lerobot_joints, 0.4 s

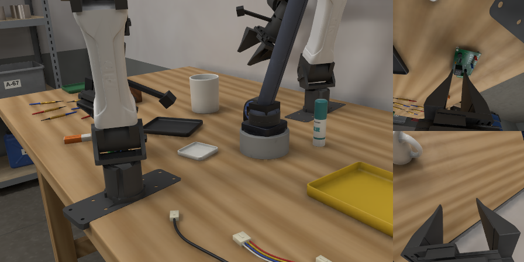R joints -31 -20 132 48 64 83, 329 -330 120, 50 21 -84, 84 -38 40, 75. L joints 31 -24 142 54 100 48, 198 213 36, 21 7 -97, -30 96 1, 24. Camera -465 604 319, 70 -63 -34, -68 -73 -5
{"right_j1.pos": -31.4, "right_j2.pos": -20.3, "right_j3.pos": 132.2, "right_j4.pos": 47.8, "right_j5.pos": 63.9, "right_j6.pos": 82.9, "right_grip.pos": 100, "left_j1.pos": 31.4, "left_j2.pos": -24.3, "left_j3.pos": 141.9, "left_j4.pos": 54.0, "left_j5.pos": 99.9, "left_j6.pos": 47.8, "left_grip.pos": 31}

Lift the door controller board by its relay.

{"right_j1.pos": -31.4, "right_j2.pos": -20.3, "right_j3.pos": 132.2, "right_j4.pos": 47.8, "right_j5.pos": 63.9, "right_j6.pos": 82.9, "right_grip.pos": 100, "left_j1.pos": 31.2, "left_j2.pos": -23.6, "left_j3.pos": 142.7, "left_j4.pos": 52.2, "left_j5.pos": 100.1, "left_j6.pos": 47.3, "left_grip.pos": 25}
